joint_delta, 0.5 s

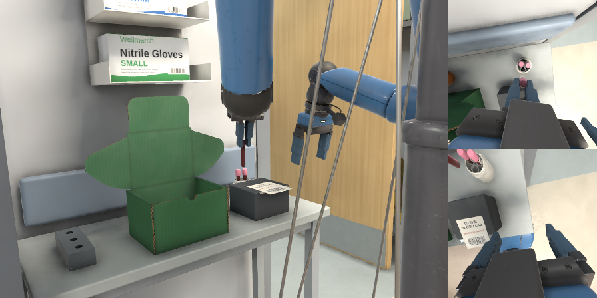R joints 1 -20 128 0 -97 -1, 353 -222 139, 21 0 -98, 0 -100 0, 94. L joints -40 23 87 -5 -96 19, 507 -113 177, 23 -8 -97, -33 -94 0, 15. Torso joints 781. Base. Camera -328 538 333, 81 -56 -16, -57 -82 -3

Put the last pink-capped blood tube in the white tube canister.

R500500500500500500500 L500515456499532496485 B500500500
